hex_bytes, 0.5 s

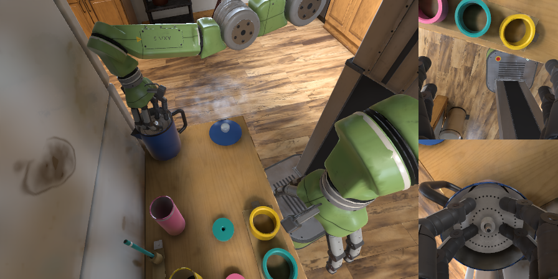R -205 478 443, 16 98 -6, -33 0 -94, 26, tips 18 -21 147, 18 21 146, -18 21 147, -18 -21 147. L 154 429 116, 0 100 0, -43 0 90, 126, tips 18 74 147, 18 -74 147, -18 -74 147, -18 74 147. Base. Camera 630, -7 80 60, 100 9 0

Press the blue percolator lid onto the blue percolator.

B046206C97EC77F8BCCBA800800800800800800800800800800800800800800800800800800000800800800800800800800800800800800800800800800
